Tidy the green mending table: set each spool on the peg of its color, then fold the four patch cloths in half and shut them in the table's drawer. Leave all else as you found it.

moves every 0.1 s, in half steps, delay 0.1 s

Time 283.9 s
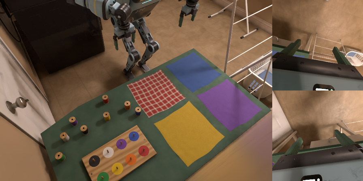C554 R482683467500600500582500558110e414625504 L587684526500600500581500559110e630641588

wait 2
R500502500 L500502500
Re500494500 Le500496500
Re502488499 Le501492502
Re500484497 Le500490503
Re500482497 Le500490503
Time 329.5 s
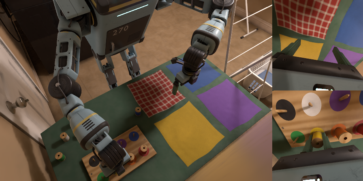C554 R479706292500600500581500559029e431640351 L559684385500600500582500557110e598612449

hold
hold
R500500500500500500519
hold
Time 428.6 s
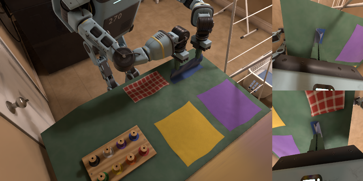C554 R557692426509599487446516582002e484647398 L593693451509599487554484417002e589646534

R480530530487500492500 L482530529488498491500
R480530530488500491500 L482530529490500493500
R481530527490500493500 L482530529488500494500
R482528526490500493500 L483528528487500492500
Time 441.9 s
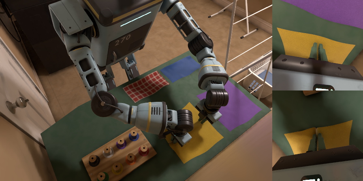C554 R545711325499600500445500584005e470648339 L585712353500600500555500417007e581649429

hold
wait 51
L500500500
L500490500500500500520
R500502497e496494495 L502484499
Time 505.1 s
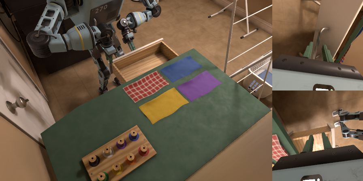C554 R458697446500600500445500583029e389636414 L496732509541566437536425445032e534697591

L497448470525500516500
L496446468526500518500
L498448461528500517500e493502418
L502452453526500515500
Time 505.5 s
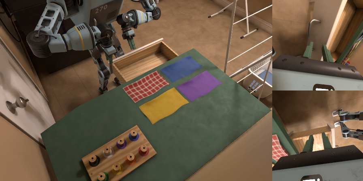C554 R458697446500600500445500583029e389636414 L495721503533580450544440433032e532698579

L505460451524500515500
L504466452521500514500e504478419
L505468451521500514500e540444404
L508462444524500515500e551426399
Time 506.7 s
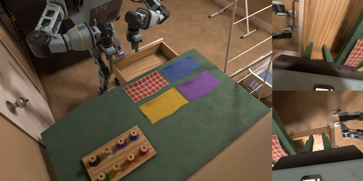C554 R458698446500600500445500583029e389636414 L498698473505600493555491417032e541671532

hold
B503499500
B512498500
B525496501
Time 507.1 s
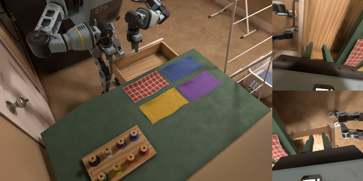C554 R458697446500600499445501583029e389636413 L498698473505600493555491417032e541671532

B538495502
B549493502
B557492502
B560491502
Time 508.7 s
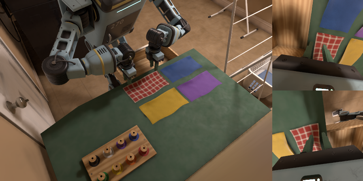C554 R487697406500600500444500583029e418636373 L527699434505600493556491417032e569671493

R498512501499500498500 L500512500
R500526503495500496503 L500526500e508498507
R500540503492502493500 L500542500500502500500e516492508
R500548503491502492500 L500548500e517490510
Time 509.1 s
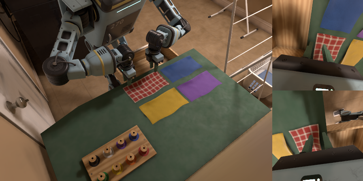C554 R487701406502600497444503583032e418637373 L526702434505600493556491417032e570671494

R498542504494502495500 L500542500500502500500e513492508
R500528503496502498500 L499528498e508492504
R500520500 L500520500e507492502
R502516499 L500514500e508492501
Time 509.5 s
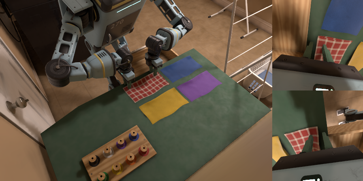C554 R487709407505600493446509584032e418642374 L526710434505600493554491416032e572669495

R500512500 L500510500
R500508500 L500512500
hold
hold
R500510497500500500495 L503512498500500500495
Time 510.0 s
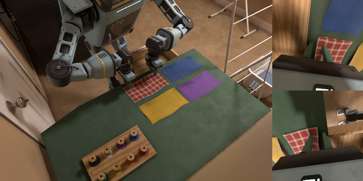C554 R487710407505600493446509583031e418643374 L526711434505600493554491416032e573668495

R502510496500500500490 L504512495500500500490
R504508492 L507512490
R509508486499500498495 L509510488497498500495
R509508486 L510510487
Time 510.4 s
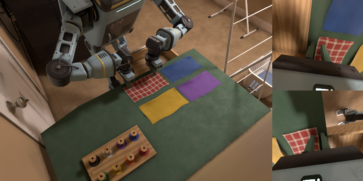C554 R487711407504600493445507583022e418643374 L526711434504600494554493416023e573668495

R506508488499500498495 L509510488498500497494
R508508487 L510510487498500497500
R506508488499500498494 L508510491499500498497
R508508487 L510510490
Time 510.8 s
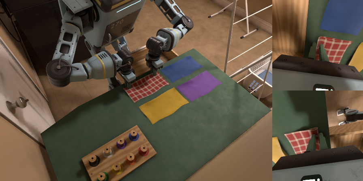C554 R488711406504600493445508583013e418643374 L527711432505600493554492416011e573668494

R506510485499500498495 L507510492500500500495
R508510484499500498495 L508510491
L507510492
L507512492
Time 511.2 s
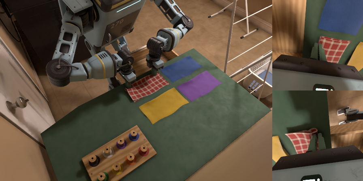C554 R488710406505600493445508583006e418642374 L528711431505600492554491417002e573667494

R502514486498502501500
hold
hold
R496496491500500503500 L505496494500500500500
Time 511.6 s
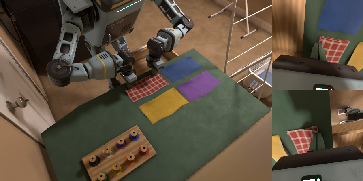C554 R490710405506600493445509583002e419643374 L528711431505600493554491416002e573667494

R496480491 L505480494501500502500
R498458494502500503500 L505456496504500502500e509470488
R496440501504500505500 L501438504506500501500e518444481
R491434512504500505500 L495434516506500501500e527430482
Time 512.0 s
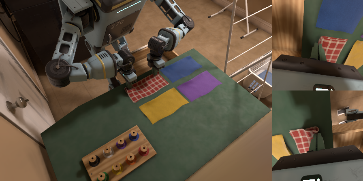C554 R489706404504600494445507583002e418640373 L528707430503600494554493416002e574665492

R485440524504500505500 L492440529507500502500e530430490
R483442530505500504500 L489442536505500504500e529426495
R484442535505502504500 L489442538507498502500e526424498
R485446536504500505500 L490446543507498502500e520446503
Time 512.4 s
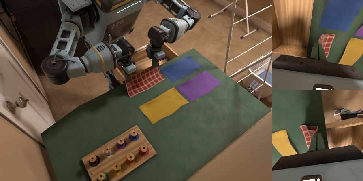C554 R487692408503600498445503583002e418635372 L526693435502600496554496416002e580650490

R490454540504500505500 L497454545507500502500e520456510
R502468549 L508468554e529458525
R515484556500500503500 L522484561e533474540
R524500557 L529502561e535496549
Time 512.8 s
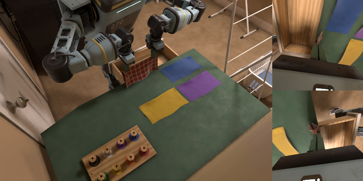C554 R486683418501600500445500584002e424631372 L525684444500600499555499416002e585639492

R529512551500498503500 L534514555502498499500
R533528540 L539528545
R537540532e562520513 L543538537
R537546529 L544544535
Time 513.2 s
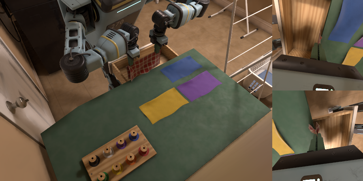C554 R493685429501600500445500583002e439633373 L532686455500600499555499417002e591639503

R537548529 L544546532
R532552526 L539552528
R526554518 L533556523
R520560513 L525562516
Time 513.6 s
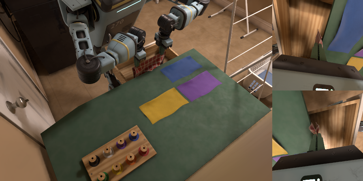C554 R501695435500600500445500583002e451639376 L540696461500600499555500417002e595644515

R514562509 L521564511
R510554507 L517554510
R506540505 L512538509500500500500e497526520
R501520502 L508520507
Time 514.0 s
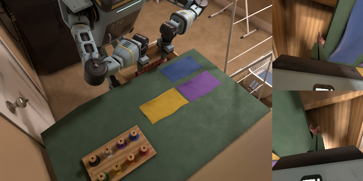C554 R505708437500600500445500583002e455647379 L544709464500600500555500417002e596650521

hold
hold
hold
hold
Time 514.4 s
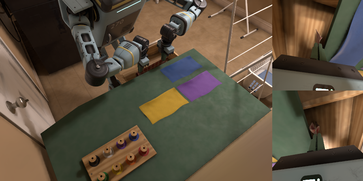C554 R506710438501600500445500583002e455648380 L545711465499600499555500417002e595652523

hold
hold
R492508503 L499508506
R490516510e504504502 L496516511
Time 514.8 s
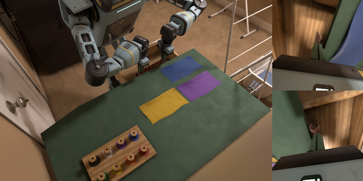C554 R506710438501600500445500583002e455648380 L545711465499600499555500417002e595652523

R486526515 L492526519
R483532520 L488532524
R481534525 L486534528
R479532526 L486534528
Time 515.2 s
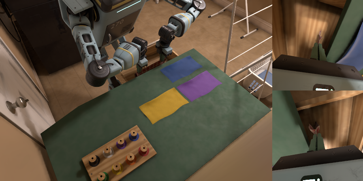C554 R504715441501600500445500583002e456651381 L542716468500600499555500417002e595655525

R478532527497500500500 L485534529499500498500
R478532527 L484532532498500497500
R478532527497500500500 L484530532
R478530527497500500500 L485532529500500497500
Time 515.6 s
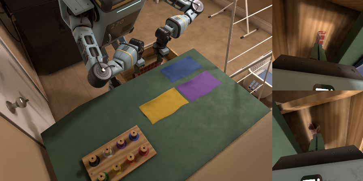C554 R500722447501600499445502583002e457657384 L539723474500600498555498417002e594660528

R478530527497500500500 L485530529498500497500
R478530527 L484530532
R476530528497500500500 L484530532498500497500
R476530528496500501500e512524519 L484530532
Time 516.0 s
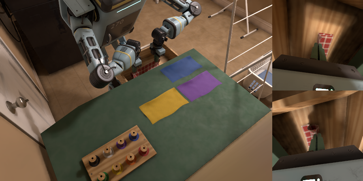C554 R496729453503600497445504583002e458663388 L535730480501600496555496417002e592664532

R476528528496500501500 L483528533499500496500
R478528527497500500500 L484526532498500497500
R480522523497500500500 L487522525
R484516515 L492516519
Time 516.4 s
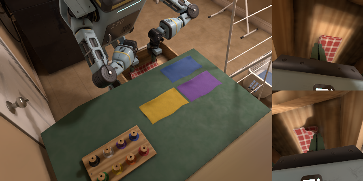C554 R492735460504600495445506583002e460669392 L531736486503600494555493417002e590669535

R490510507 L497510512
hold
hold
hold
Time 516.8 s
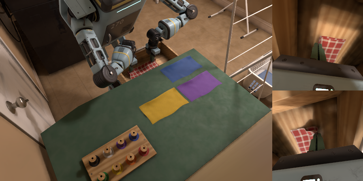C554 R491737462505600495445507583002e460672394 L529738489503600494555493417002e589670537

hold
R495500496498502501510 L503500500500500497510
hold
R499500498498500501500
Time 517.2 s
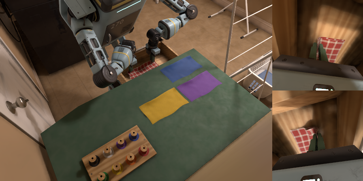C554 R490737462504600494445507583010e460672394 L529738489504600494555493417012e589670537

hold
R502500499500500500512 L500500500500500500512
hold
hold
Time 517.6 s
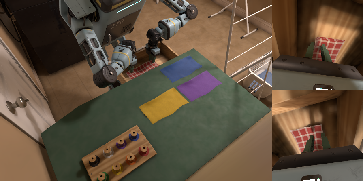C554 R490737462504600494445507583024e460672394 L529738489504600494555493417024e589670537

R498494504 L498496501
R496488505501500502500 L496490505501500502500
R493480510 L494480509
R490474513502500503500 L491472514504500502500e506488495
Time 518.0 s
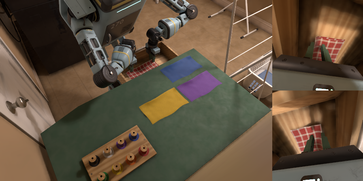C554 R490735462504600495445507583024e460671394 L529737490503600494555494417024e589670537

R495466506504500502500 L494466509504500502500
R505460494504500502500 L504462495504500502503
R515456476504500502500 L516456478504500502500
R525454461502500503503 L524452462504500502500
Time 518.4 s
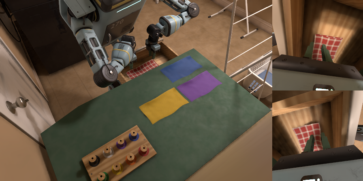C554 R489728463502600497445503583024e461669393 L529729490502600497555496417027e591667535

R531450454502500503500e496448468 L528450454504500502500
R532450453e495446466 L531450451
R523462465503500500500 L523462465501500502500
R511484484 L511482484
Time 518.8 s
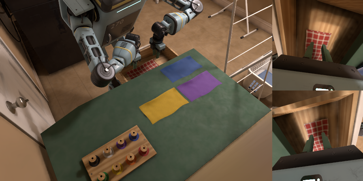C554 R496717453501600499445501584027e460659386 L535718480501600499555499417027e594660530

R503496498
hold
hold
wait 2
R498502501 L498502501
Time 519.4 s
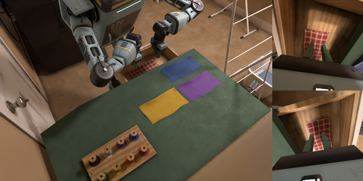C554 R496716452501600500445500584027e459657385 L536717479500600499555499417027e594659529

hold
hold
R503496498500500500503 L502496496500500500503
R513474480 L513474480
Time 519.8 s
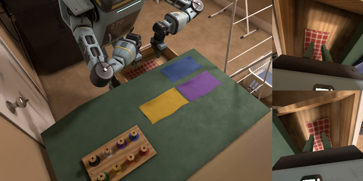C554 R496716452501600500445500584027e459657385 L535717480500600499555499417027e594659529

R525450461497500500500 L525450463499500498504
R531436451496500498500 L531436454
R535436453496500498500 L532436453498500497500
R546452468496500498500 L543448465496500498500
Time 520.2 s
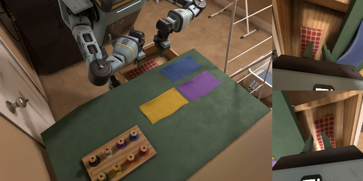C554 R502705444502600498445502583030e458650382 L541706472501600498555498417031e596653526

R561468481 L557464479496500498500e514464522
R576484498496500498500 L574482492e515468544
R585496506 L584494502496502498500e514474558
R588500511496502498500 L588500506496502498500
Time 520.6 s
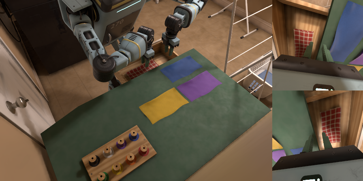C554 R516699441503600496445505583030e464644383 L554700468502600496555495417031e599646530

R590500510 L588500506
R590498510498502497500 L588498506496500498500
R587500509496500495500 L585498506
R572500508e544490535 L569500505498502497500
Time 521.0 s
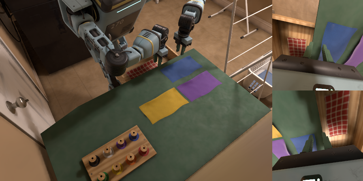C554 R535699443503600494446507584030e477643391 L573700469504600494554493416031e600642543

R549500505 L550500503
R524500502499502498500 L526500501499500498500
R508500501
L500500500
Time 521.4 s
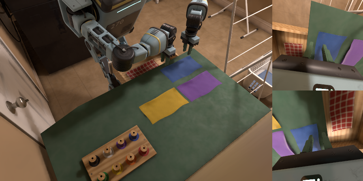C554 R544699444504600493447508584030e484642397 L582700470505600493553491416031e600641548

hold
R500502500 L500502500
R500512497 L500512500
R502524496 L502524499
R502538496 L502538496
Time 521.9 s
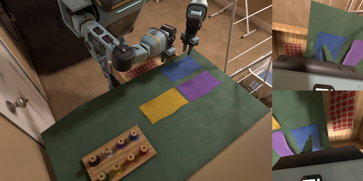C554 R544700444505600493447509584030e484642397 L582701470505600493554491416031e600641548

R502546496 L502546496
R503538498 L502538499
R502524499 L500524500
R500516500 L500516500
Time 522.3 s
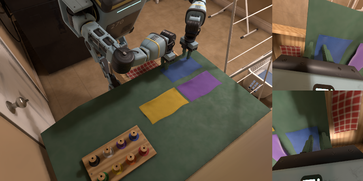C554 R545709443504600493447509584030e484647398 L583710470505600493554491416031e600645547

R500514500 L499514498
R500512500 L499510498
R500510500 L500514500
R500512500500500500503
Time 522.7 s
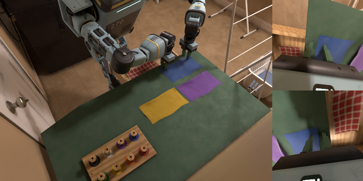C554 R544710443505600492447509584030e483648398 L583711470505600493553491416031e599646547

R500512500500500500503
hold
hold
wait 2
R500512500500500500495 L502514496497500500496
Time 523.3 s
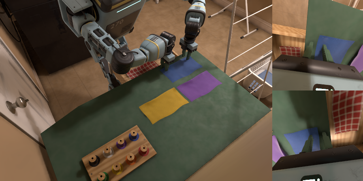C554 R545710443505600493447509584032e483648398 L583711470505600493553492416031e599646547

R503512498500500500490 L504514495497500500491
R507510492 L506514491497500500500
R510510487499500498494 L509514486497500500494
R511510484 L510512483
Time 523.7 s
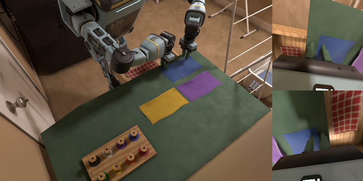C554 R544710444504600493446508584017e483649398 L582711471504600495553494416019e599646547

R509510486499500498494 L513512480495500496493
R511510484 L512512483
R511510484497502500495 L512512483494500499495
R510510483 L514512482494498499500e501498494
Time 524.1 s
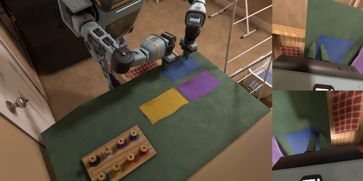C554 R545711443504600494446507584008e483649398 L583711469504600494553493416008e599646546

R508510484 L509512486
R506510485499500498500 L510512487
R508510487 L510512487
hold
